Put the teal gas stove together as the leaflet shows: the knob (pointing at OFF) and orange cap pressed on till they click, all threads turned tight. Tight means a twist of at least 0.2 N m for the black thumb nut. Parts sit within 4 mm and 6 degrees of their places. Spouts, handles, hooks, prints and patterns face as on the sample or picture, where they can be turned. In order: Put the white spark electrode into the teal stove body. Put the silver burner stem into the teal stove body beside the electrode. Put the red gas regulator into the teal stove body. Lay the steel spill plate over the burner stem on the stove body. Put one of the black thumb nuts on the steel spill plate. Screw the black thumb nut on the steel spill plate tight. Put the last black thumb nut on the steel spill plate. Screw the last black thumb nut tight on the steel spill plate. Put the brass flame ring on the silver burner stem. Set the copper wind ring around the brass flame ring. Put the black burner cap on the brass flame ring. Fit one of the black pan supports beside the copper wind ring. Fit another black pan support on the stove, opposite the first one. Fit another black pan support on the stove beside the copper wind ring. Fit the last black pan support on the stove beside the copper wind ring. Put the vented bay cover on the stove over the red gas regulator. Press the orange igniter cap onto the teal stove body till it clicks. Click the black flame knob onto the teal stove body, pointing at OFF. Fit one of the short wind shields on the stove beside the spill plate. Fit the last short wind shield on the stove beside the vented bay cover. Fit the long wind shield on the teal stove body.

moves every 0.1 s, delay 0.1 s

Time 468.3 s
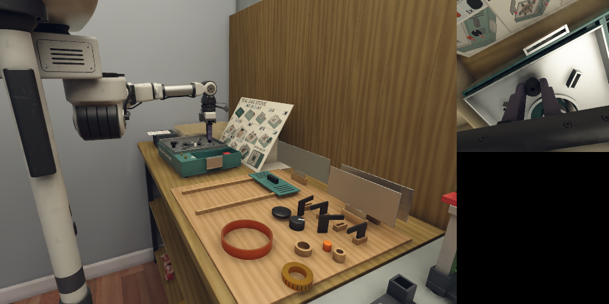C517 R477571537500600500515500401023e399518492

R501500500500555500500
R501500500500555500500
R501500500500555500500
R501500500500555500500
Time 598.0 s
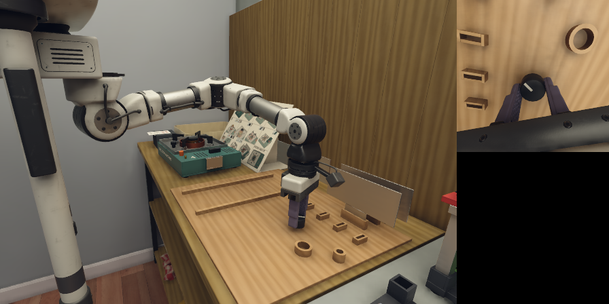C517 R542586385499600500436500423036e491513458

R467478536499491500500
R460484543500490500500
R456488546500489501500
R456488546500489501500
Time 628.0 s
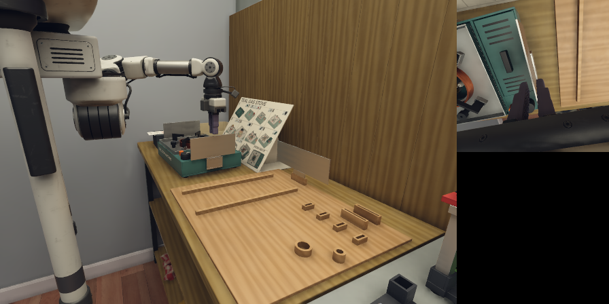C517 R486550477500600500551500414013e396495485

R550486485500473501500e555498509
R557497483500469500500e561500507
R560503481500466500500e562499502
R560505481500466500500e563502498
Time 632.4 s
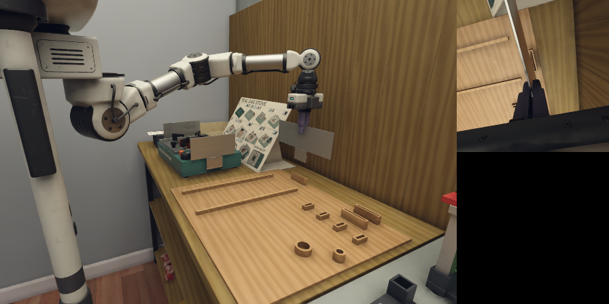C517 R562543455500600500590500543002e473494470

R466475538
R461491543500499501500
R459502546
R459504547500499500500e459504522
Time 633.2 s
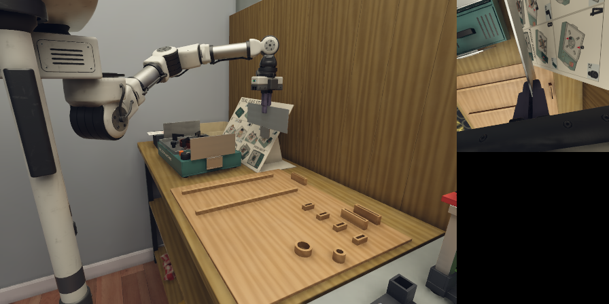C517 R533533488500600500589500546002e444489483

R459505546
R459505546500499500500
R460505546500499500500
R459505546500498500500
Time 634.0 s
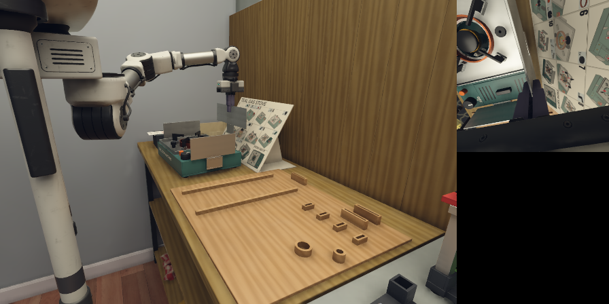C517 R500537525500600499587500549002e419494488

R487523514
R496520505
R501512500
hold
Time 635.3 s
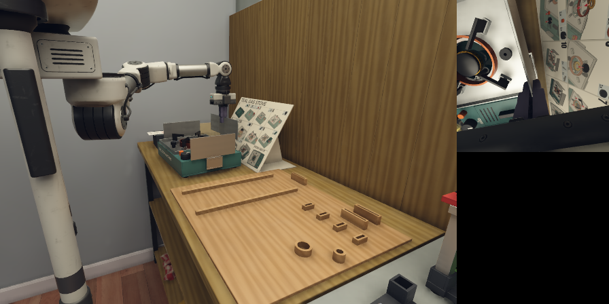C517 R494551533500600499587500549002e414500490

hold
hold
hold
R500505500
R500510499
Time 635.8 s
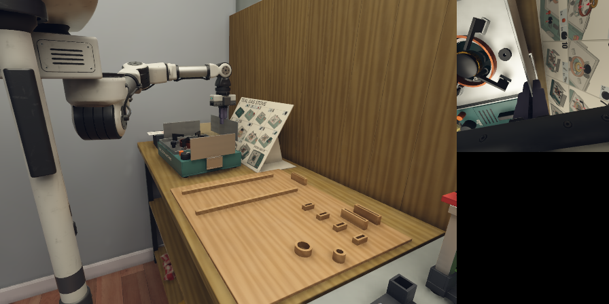C517 R494552533500600499587500549002e414501490

R500514500
R500515500
R500515500
R500513499500500500511
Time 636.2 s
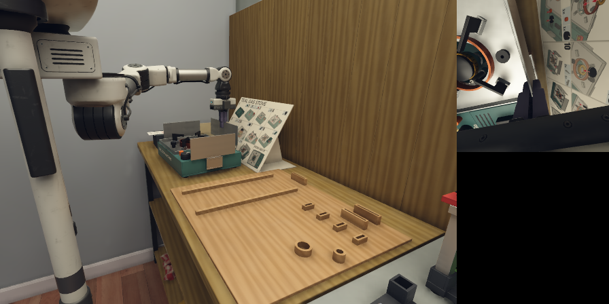C517 R494557533500600499587500549002e413503491

R500508499
hold
hold
hold
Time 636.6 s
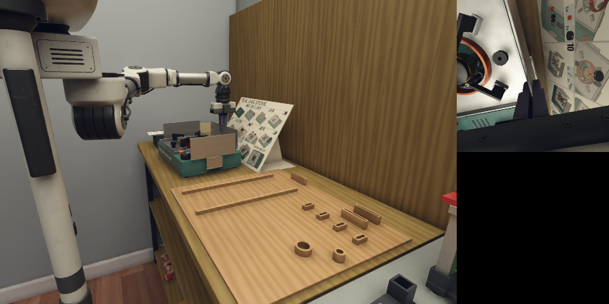C517 R494560532500600500587500549005e413504491

hold
hold
hold
R500493501500500500527
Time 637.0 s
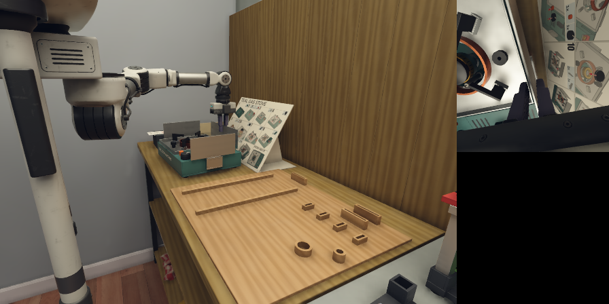C517 R494561532500600499587500549013e413505491

R500484501
R499471500
R497463499500500500540
R488461498500500500540
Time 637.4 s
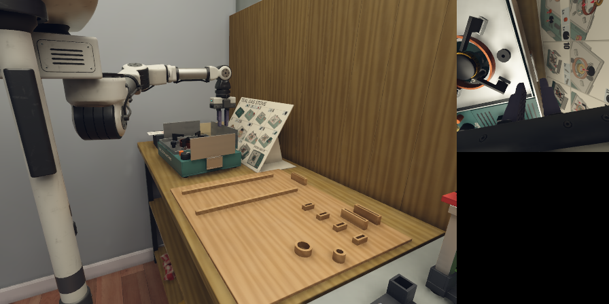C517 R494553532500600499587500549030e414502491

R478464496500500500540e482485493
R469471494500500500540
R464476493500500500540
R462479493500500500529
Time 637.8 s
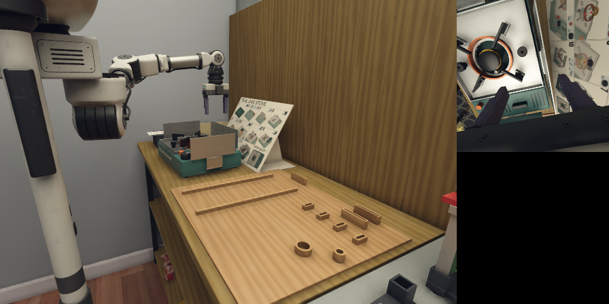C517 R484539531500600500587500549088e407495488

R461479492
R462480492
R464481493
R472484494
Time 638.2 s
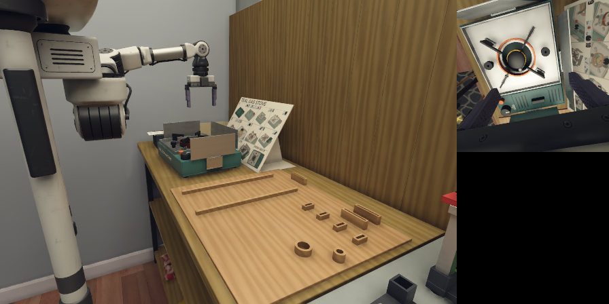C517 R468531527500600500587500549110e393491483

R480489496
R490495498
hold
R500500500
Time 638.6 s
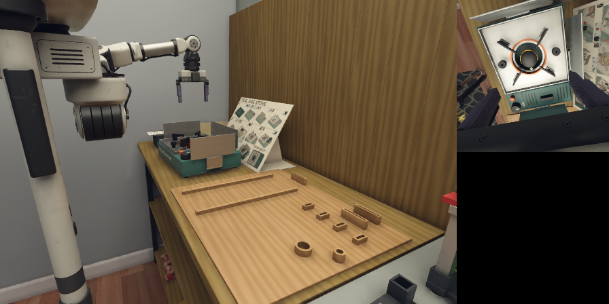C517 R461527526500600500587500549110e386488479

hold
hold
hold
hold
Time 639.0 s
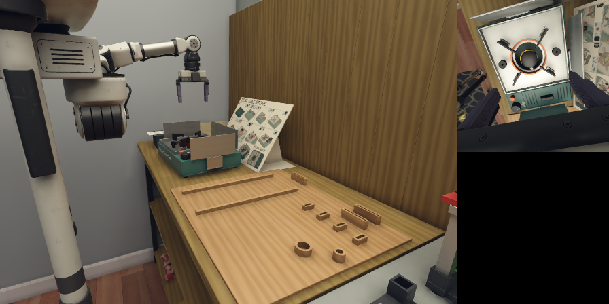C517 R461527526500600499587500549110e386488479

hold
hold
hold
hold
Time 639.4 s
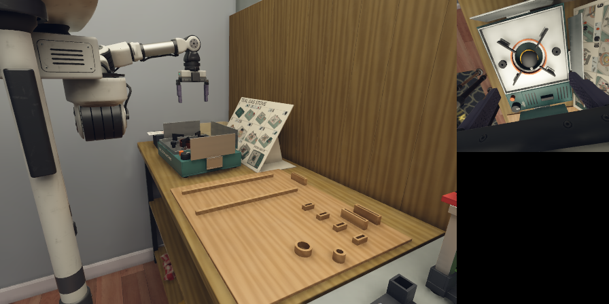C517 R461527526500600499587500549110e386488479

done
